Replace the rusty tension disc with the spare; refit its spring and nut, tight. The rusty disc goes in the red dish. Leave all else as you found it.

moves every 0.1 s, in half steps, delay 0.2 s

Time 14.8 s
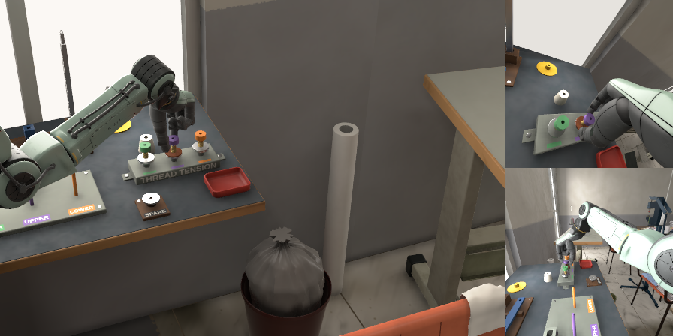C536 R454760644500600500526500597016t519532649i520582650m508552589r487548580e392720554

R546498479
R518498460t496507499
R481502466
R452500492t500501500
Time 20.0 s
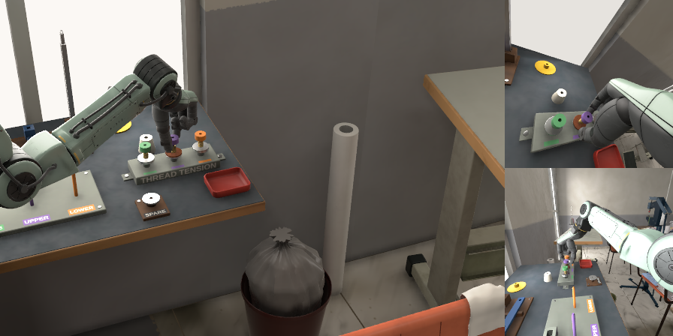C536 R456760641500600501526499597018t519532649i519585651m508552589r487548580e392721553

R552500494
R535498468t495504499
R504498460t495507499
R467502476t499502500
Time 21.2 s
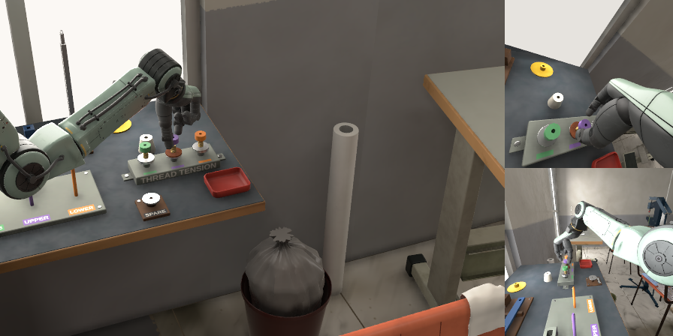C536 R461760645500600500526500597019t520528650i520580650m508552589r487548580e396719556

Rt500501500
Rt500499500
hold
hold
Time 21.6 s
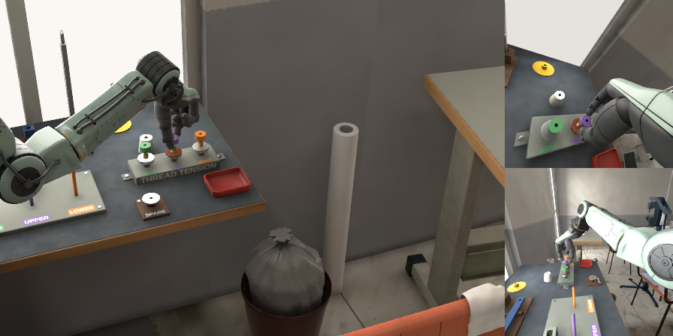C536 R458759643500600500526500597015t519532648i520581650m508552589r487548580e394720555

R498500501
hold
R498500501
hold
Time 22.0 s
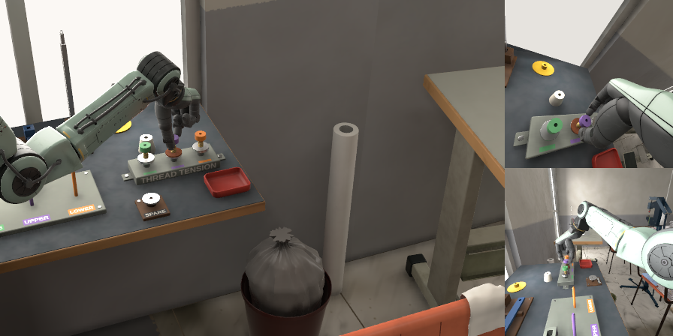C536 R458760643500600500526500597016t519531648i520581650m508552589r487548580e394720555

hold
R509500485
R514500474
R486502487
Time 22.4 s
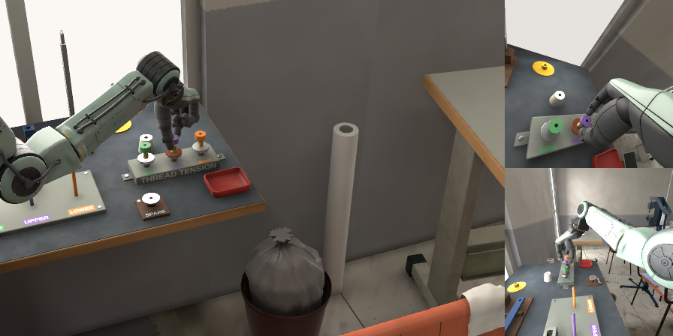C536 R458760643500600500525500597016t519531648i520581650m508552589r487548580e394720554

R456502507i500498500
R465500530
R497500542i501494499
R535498524i500498500
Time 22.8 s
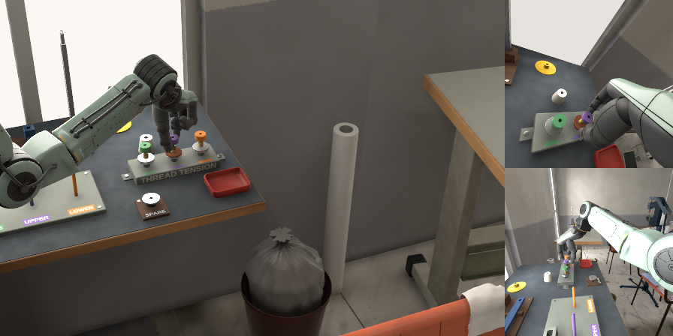C536 R456760641500600500526500597018t519531648i520585651m508552589r487548580e392721553

R552500494i499500500
R535500470t497504500
R502498460t497506500
R465500476
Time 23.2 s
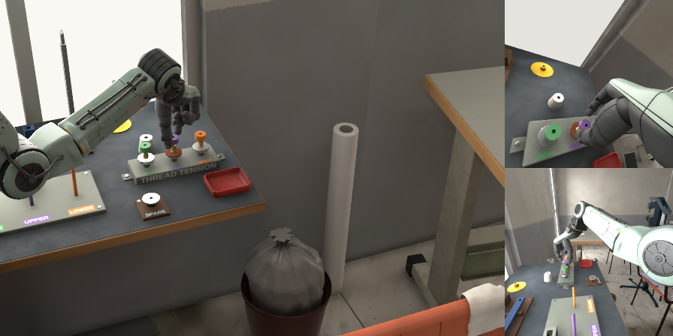C536 R461760645500600500526500597019t520528649i520581650m508552589r487548580e396719556

R449500503
R477502516t500500499
R516502514i501495499
R523498510t500499500
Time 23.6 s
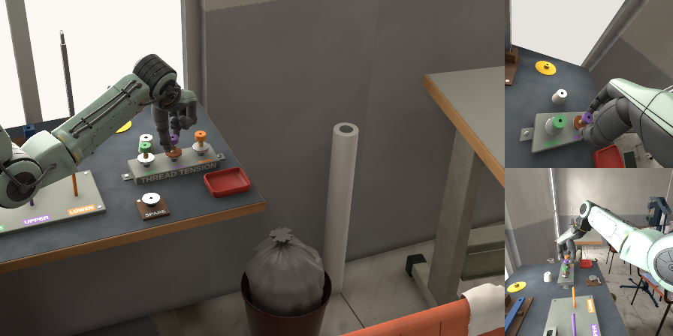C536 R455759641500600501526499597018t519532649i519585651m508552589r487548580e392721553

Ri500499500
hold
hold
R500500500500520500500t501499500i500502500
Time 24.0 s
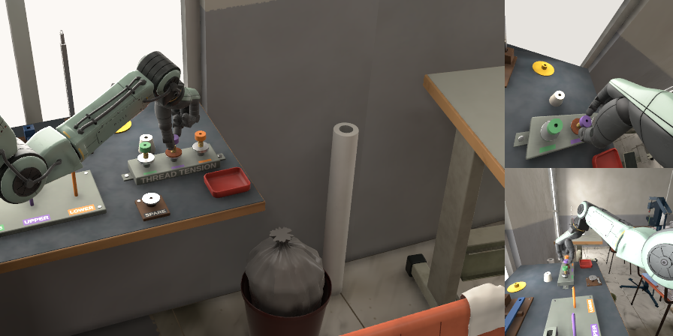C536 R458760644500600500526500597016t519531649i520581650m508552589r487548580e394720555

R502500499500536500500
R500500500500524500500i500501500
hold
hold
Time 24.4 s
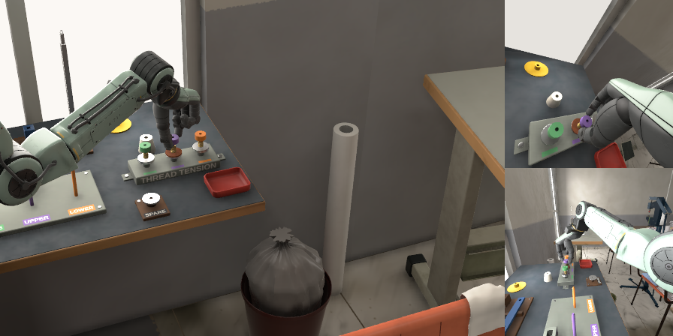C536 R458760643500600500541500591018t520530649i520582650m508552589r487548580e391721554

R500500500
hold
hold
hold
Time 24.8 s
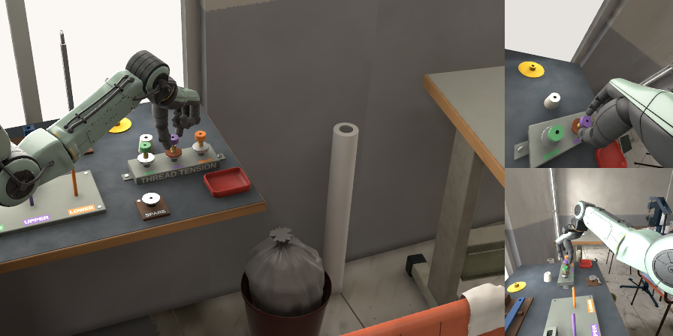C536 R458760643500600500541500591018t520530649i520582650m508552589r487548580e391721554

R502500499
R502500499
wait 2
Rt500504500i500496500
Rt500506500i501494500
